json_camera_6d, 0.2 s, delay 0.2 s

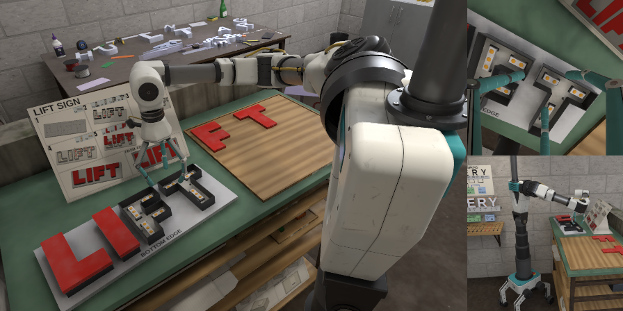R -203 62 942, 3 80 60, 77 -40 50, 82, tips 0 -47 199, 41 23 200, -41 23 200. Base. Camera 1549, -3 -80 -60
{"arm": {"position": [-0.203, 0.062, 0.942], "rotation": [-0.639, -0.447, 0.625, 0.768, -0.404, 0.496], "gripper": 0.082, "thumb": [0.000, -0.047, 0.199], "index": [0.041, 0.023, 0.200], "middle": [-0.041, 0.023, 0.200]}, "base": [0.000, 0.000, 0.000]}

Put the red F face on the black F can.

{"arm": {"position": [-0.140, 0.001, 1.019], "rotation": [-0.620, -0.459, 0.636, 0.784, -0.397, 0.478], "gripper": 0.082, "thumb": [0.000, -0.047, 0.199], "index": [0.041, 0.023, 0.200], "middle": [-0.041, 0.023, 0.200]}, "base": [0.000, 0.000, 0.000]}
